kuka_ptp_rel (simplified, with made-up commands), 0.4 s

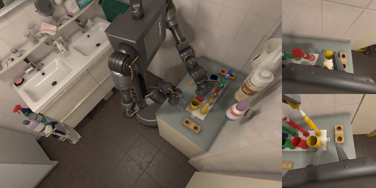R joints 0 20 -26 137 -36 -95 69, 415 -181 157, 64 -1 -77, -2 -100 0, 42. L joints 35 -9 -54 95 7 -91 31, 558 -113 228, 60 -22 -77, -34 -94 0, 25. Torso joints 884. Base. Camera 470 -590 1093, -34 34 -88, 87 47 -16

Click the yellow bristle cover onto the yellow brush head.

R: PTP_REL {A1 0.06, A2 -0.20, A3 0.49, A4 -0.74, A5 1.03, A6 0.61, A7 -1.43}
L: PTP_REL {A1 -0.54, A2 -0.02, A3 -0.35, A4 -3.27, A5 0.27, A6 3.15, A7 0.40}
L: GRIP(14.8)
